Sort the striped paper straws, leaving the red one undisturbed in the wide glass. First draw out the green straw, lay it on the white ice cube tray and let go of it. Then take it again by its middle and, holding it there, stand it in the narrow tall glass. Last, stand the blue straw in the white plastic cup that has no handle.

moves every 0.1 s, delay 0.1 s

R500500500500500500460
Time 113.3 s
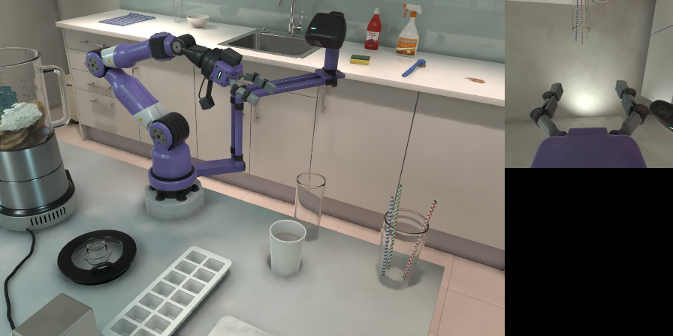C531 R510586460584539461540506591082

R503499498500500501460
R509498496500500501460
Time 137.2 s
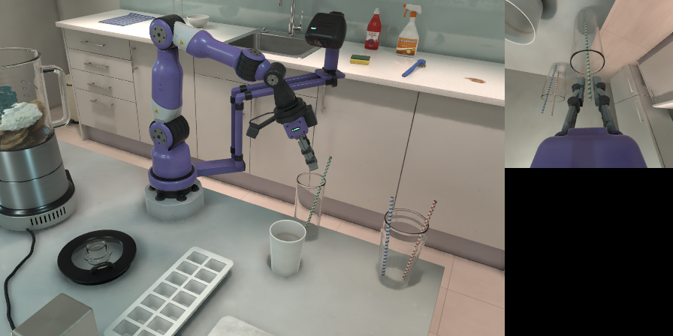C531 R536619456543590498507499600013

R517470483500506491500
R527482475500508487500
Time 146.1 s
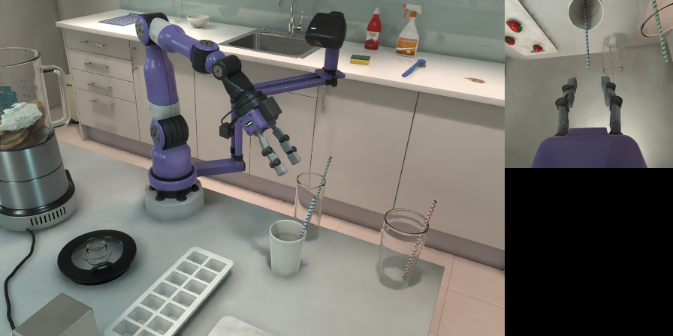C531 R519606428555575464555500583040

hold
hold
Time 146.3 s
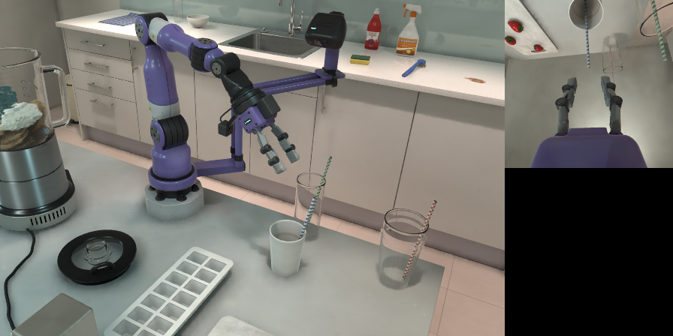C531 R518606428555575464555500583040

hold
hold
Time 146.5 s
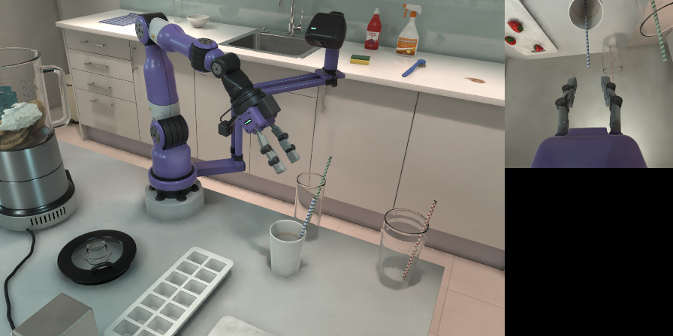C531 R518606428555575464555500583040

hold
hold
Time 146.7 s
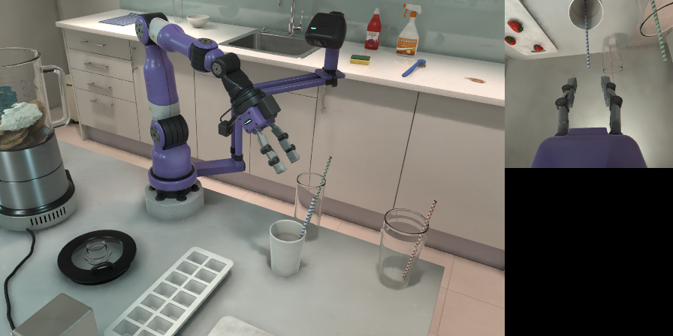C531 R519606428555575464555500583040

hold
hold
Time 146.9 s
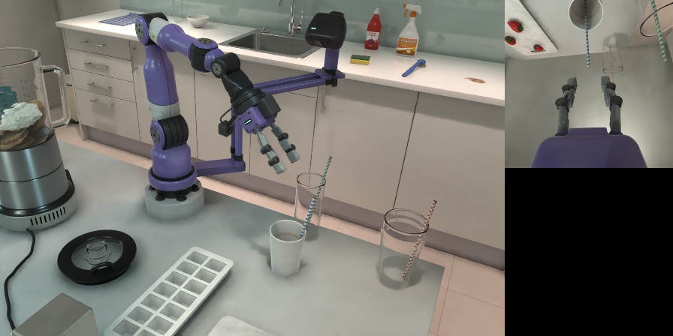C531 R519606428555575464555500583040

done
